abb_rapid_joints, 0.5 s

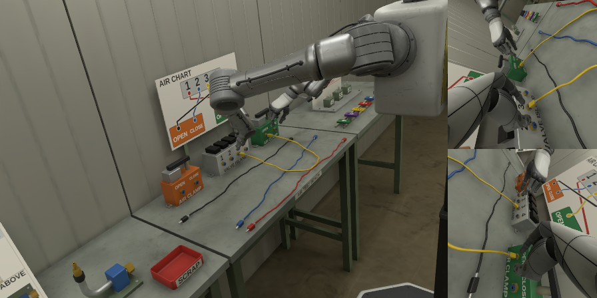R joints 65 59 -103 87 27 -6 28, 729 -277 116, 38 -15 -91, 43 90 3, 14, tips 15 30 134, 17 72 135, 7 47 80, -11 43 71. L joints 75 34 -107 80 30 -11 29, 734 10 115, 41 5 -91, -19 98 -4, 14, tips 15 -29 134, 17 -72 136, 7 -47 80, -11 -44 72. Torso joints 889. Base. Camera -227 1085 720, 65 -65 -39, -75 -64 -16
T_ROB_R: MoveAbsJ [65.4,59.1,-102.7,87.1,26.6,-6.0,27.6], vmax, fine, tool0;
T_ROB_R: g_MoveTo 13.6;
T_ROB_R: Set_thumb [15.2,29.6,133.8];
T_ROB_R: Set_index [16.8,71.6,135.3];
T_ROB_R: Set_middle [7.1,47.3,79.9];
T_ROB_R: Set_ring [-10.6,43.3,71.0];
T_ROB_L: MoveAbsJ [74.9,33.7,-107.3,80.4,30.1,-11.5,29.4], vmax, fine, tool0;
T_ROB_L: g_MoveTo 13.8;
T_ROB_L: Set_thumb [15.1,-29.4,134.4];
T_ROB_L: Set_index [16.6,-72.2,135.8];
T_ROB_L: Set_middle [7.1,-46.7,80.5];
T_ROB_L: Set_ring [-10.8,-43.7,71.5];
Set_torso [889.3];
Set_base [0.0,0.0,0.0];

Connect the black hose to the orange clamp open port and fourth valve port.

T_ROB_R: MoveAbsJ [57.0,60.4,-90.4,93.4,17.9,-24.8,39.8], vmax, fine, tool0;
T_ROB_R: g_MoveTo 13.2;
T_ROB_R: Set_thumb [15.3,29.7,133.8];
T_ROB_R: Set_index [16.6,71.3,135.3];
T_ROB_R: Set_middle [7.1,47.4,80.0];
T_ROB_R: Set_ring [-10.6,43.3,71.1];
T_ROB_L: MoveAbsJ [66.1,43.3,-97.0,90.1,21.0,-25.6,36.4], vmax, fine, tool0;
T_ROB_L: g_MoveTo 13.4;
T_ROB_L: Set_thumb [14.8,-29.5,134.4];
T_ROB_L: Set_index [16.6,-71.9,135.8];
T_ROB_L: Set_middle [7.1,-46.7,80.7];
T_ROB_L: Set_ring [-10.9,-43.7,71.6];
